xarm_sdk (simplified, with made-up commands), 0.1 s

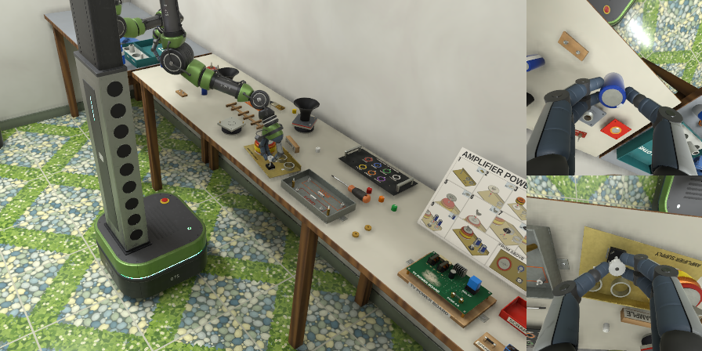R 313 -552 58, 0 0 -100, -18 98 0, 13, tips 0 -14 145, 12 16 146, -12 16 146. L 309 340 156, 0 0 -100, -59 81 0, 26, tips 0 21 145, 12 -22 146, -12 -22 146. Base. Camera -698 -1788 1101, 51 64 -58, 80 -60 4
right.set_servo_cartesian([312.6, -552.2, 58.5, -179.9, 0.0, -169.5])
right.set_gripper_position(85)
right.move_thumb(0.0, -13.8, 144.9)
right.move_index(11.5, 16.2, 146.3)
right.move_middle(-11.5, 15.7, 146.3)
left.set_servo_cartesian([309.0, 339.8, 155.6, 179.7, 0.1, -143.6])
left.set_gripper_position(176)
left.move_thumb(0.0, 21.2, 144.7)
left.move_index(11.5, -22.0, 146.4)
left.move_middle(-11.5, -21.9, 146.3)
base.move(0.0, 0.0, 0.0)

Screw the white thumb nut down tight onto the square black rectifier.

right.set_servo_cartesian([312.5, -552.0, 58.5, -179.9, 0.0, -169.5])
right.set_gripper_position(4)
right.move_thumb(0.0, -0.3, 139.4)
right.move_index(11.5, 4.0, 142.1)
right.move_middle(-11.5, 1.7, 140.3)
left.set_servo_cartesian([309.0, 339.8, 155.8, 179.8, 0.0, -143.6])
left.set_gripper_position(77)
left.move_thumb(0.0, 7.1, 140.6)
left.move_index(11.5, -8.2, 142.4)
left.move_middle(-11.5, -8.0, 142.3)
base.move(0.0, 0.2, 0.0)
